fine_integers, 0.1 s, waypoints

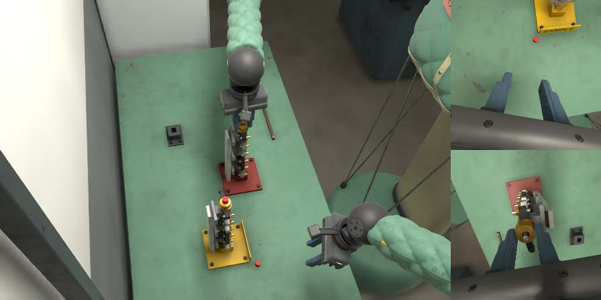R 659 -3 1031, 0 0 -100, 100 4 0, 27. L 564 349 940, 39 -15 -91, -35 -94 0, 40. Base. Camera 856 728 1981, -12 -56 -82, -98 20 0
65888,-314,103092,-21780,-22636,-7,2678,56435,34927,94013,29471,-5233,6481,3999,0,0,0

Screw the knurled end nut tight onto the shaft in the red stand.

65877,-285,102978,-21652,-22738,-3,3678,56438,34860,94067,29473,-5235,6475,3999,-2,-6,-5
